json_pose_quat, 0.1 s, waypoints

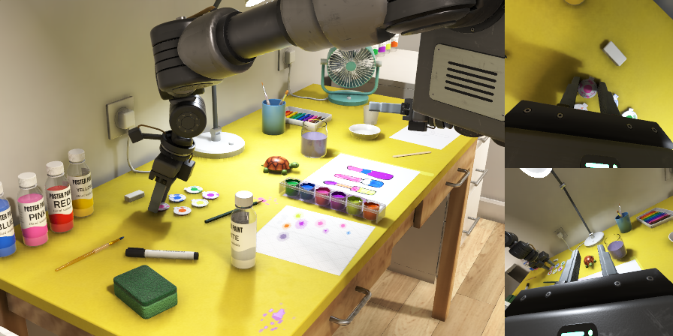R 537 -191 168, 89 46 -7, 42 -86 -29, 33. L 659 305 16, 25 23 -94, 69 -72 0, 35. Camera -398 806 591, 75 -53 -40, -57 -82 1
{"right": {"position": [0.537, -0.191, 0.168], "rotation": [0.256, -0.729, -0.066, -0.631], "gripper": 0.033}, "left": {"position": [0.659, 0.305, 0.016], "rotation": [0.063, -0.913, -0.369, -0.162], "gripper": 0.035}}

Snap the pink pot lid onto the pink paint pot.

{"right": {"position": [0.538, -0.191, 0.168], "rotation": [0.256, -0.727, -0.067, -0.633]}, "left": {"position": [0.653, 0.297, 0.042], "rotation": [0.063, -0.914, -0.367, -0.161], "gripper": 0.026}}
